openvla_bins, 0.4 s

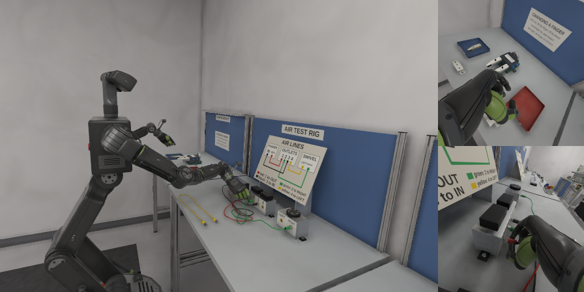R 151 292 1211, 43 88 19, 38 1 -92, 0, tips 15 36 106, 18 57 108, 6 45 64, -10 43 56, -22 42 51. L -343 -3 1734, 70 71 -6, -6 -3 -100, 12, tips 17 -28 106, 18 -66 107, 6 -44 74, -10 -40 66, -22 -40 59. Base. Camera 535, 4 -98 -18

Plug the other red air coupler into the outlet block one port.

131 127 130 128 128 128 0 128 128 128 128 128 128 128 128 127 128 128 128 128 128 128 128 128 128 128 128 128 32 128 128 128 128 128 128 128 128 128 128 128 128 128 128 128 128 128 128
